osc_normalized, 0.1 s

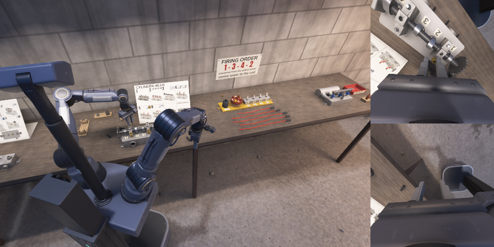R 382 -387 185, 0 0 -100, -100 -1 0, 40. L 477 106 153, 0 0 -100, -91 40 -1, 19. Base. Camera -348 -550 1037, 70 22 -68, 28 -96 -2

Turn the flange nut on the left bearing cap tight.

[0.000, 0.000, 0.000, 0.000, 0.000, 0.000, 0.28, 0.010, -0.024, 0.000, -0.004, 0.016, 0.000, 0.66, 0.000, 0.000, 0.000]
